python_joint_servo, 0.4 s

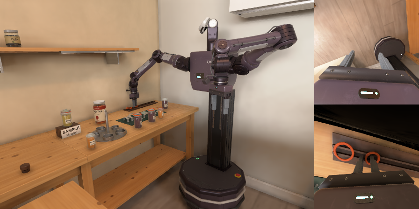R joints 17 106 -71 72 -41 29 138, 193 -727 30, 0 0 -100, -90 -43 0, 20. L joints 138 53 -133 111 -79 24 117, 447 287 233, -1 0 -100, -38 -93 0, 73. Torso joints 618. Base. Camera 1263 727 494, -66 -71 -25, -72 69 -3
right.servo_j([0.300, 1.850, -1.241, 1.259, -0.720, 0.506, 2.402])
right.gripper.move(0.020)
left.servo_j([2.405, 0.920, -2.313, 1.929, -1.381, 0.427, 2.050])
left.gripper.move(0.073)
torso.move(0.618)
base.move(0.000, 0.000, 0.000)

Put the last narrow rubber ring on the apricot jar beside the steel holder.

right.servo_j([0.298, 1.846, -1.239, 1.256, -0.722, 0.506, 2.400])
right.gripper.move(0.000)
left.servo_j([2.404, 0.918, -2.312, 1.929, -1.381, 0.428, 2.050])
